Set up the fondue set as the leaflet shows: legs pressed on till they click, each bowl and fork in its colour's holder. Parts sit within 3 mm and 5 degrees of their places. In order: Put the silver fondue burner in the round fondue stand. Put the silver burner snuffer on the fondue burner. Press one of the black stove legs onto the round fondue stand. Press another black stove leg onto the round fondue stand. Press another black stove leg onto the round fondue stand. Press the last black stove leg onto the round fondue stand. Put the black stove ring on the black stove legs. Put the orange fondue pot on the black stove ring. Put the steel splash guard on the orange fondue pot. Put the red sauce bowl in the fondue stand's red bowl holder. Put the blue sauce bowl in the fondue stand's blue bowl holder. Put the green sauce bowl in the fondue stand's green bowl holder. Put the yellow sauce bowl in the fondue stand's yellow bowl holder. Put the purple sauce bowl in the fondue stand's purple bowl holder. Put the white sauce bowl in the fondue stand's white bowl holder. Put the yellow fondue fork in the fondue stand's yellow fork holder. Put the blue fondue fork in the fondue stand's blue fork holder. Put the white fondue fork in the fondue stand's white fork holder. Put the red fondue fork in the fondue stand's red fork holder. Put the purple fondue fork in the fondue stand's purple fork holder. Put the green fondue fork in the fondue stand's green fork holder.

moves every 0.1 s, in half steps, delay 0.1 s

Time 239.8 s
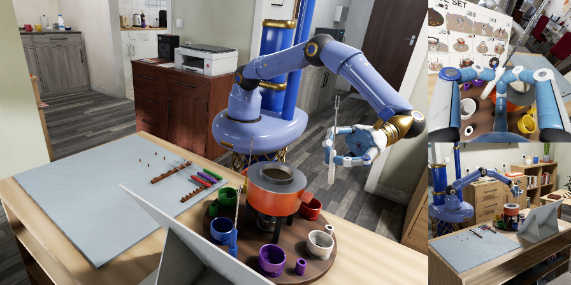C526 R568570381411518458460515590006t500484631i508506631m496506631e585525470

R544594516506482521500
R523586512505486515500
R507570505504492507500
R498550500
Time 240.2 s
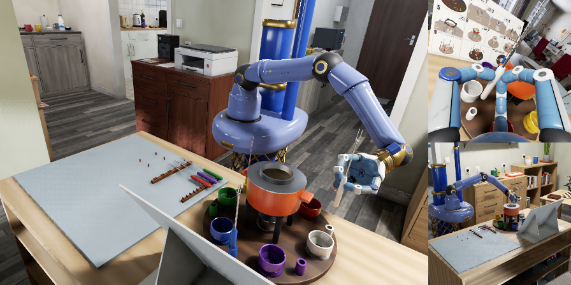C526 R578588383415506447447505585006t500484631i508506631m496506631e593538471

R496530499
R496514501
hold
hold
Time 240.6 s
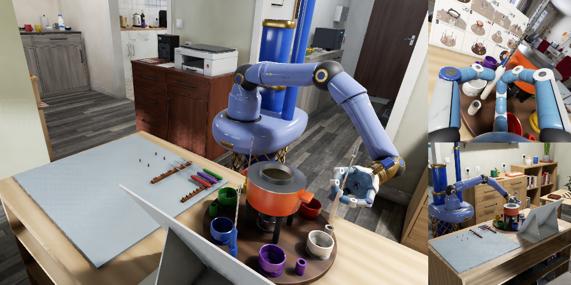C526 R578596383416506446446503584006t500484631i508506631m496506631e594543470

hold
hold
R502512498498500498500
R503526495497500496500
R501530496
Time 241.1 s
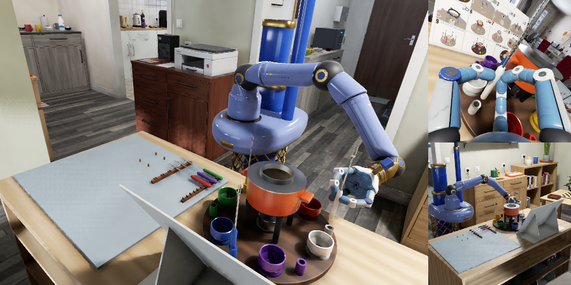C526 R578597383416506446446504584006t500484631i508506631m496506631e594543470

R500526498
R498520500
R500516502
R500514500
